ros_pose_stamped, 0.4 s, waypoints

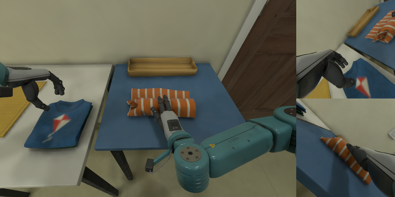R 472 -55 2, 40 3 -91, 91 9 41, 32, tips 56 103 75, 27 146 93, 4 154 101. L 486 302 129, -1 0 -100, -99 14 1, 49, tips 15 -15 124, 21 -79 125, 4 -79 125. Base. Head 1 48. Camera 228 1 423, 67 1 -74, 2 -100 0
right_pose: {position: {x: 0.4721, y: -0.0549, z: 0.0021}, orientation: {x: 0.658, y: 0.724, z: 0.151, w: 0.142}}
right_gripper: {position: 0.0318}
right_thumb: {thumb_x: 0.0558, thumb_y: 0.1034, thumb_z: 0.0753}
right_index: {index_x: 0.0270, index_y: 0.1462, index_z: 0.0933}
right_middle: {middle_x: 0.0038, middle_y: 0.1540, middle_z: 0.1013}
left_pose: {position: {x: 0.4857, y: 0.3024, z: 0.1290}, orientation: {x: 0.657, y: -0.754, z: -0.002, w: 0.002}}
left_gripper: {position: 0.0493}
left_thumb: {thumb_x: 0.0154, thumb_y: -0.0147, thumb_z: 0.1244}
left_index: {index_x: 0.0212, index_y: -0.0788, index_z: 0.1253}
left_middle: {middle_x: 0.0040, middle_y: -0.0791, middle_z: 0.1254}
base: {forward: 0.0000, left: 0.0000, turn_left: 0.000}
head: {pan: 0.018, tilt: 0.839}

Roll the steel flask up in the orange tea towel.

right_pose: {position: {x: 0.4499, y: -0.0553, z: 0.0012}, orientation: {x: 0.658, y: 0.725, z: 0.146, w: 0.141}}
right_gripper: {position: 0.0289}
right_thumb: {thumb_x: 0.0551, thumb_y: 0.1035, thumb_z: 0.0745}
right_index: {index_x: 0.0262, index_y: 0.1417, index_z: 0.0993}
right_middle: {middle_x: 0.0048, middle_y: 0.1530, middle_z: 0.1023}
left_pose: {position: {x: 0.4861, y: 0.3023, z: 0.1284}, orientation: {x: 0.657, y: -0.754, z: -0.003, w: 0.002}}
left_gripper: {position: 0.0497}
left_thumb: {thumb_x: 0.0156, thumb_y: -0.0144, thumb_z: 0.1244}
left_index: {index_x: 0.0211, index_y: -0.0791, index_z: 0.1254}
left_middle: {middle_x: 0.0040, middle_y: -0.0792, middle_z: 0.1254}
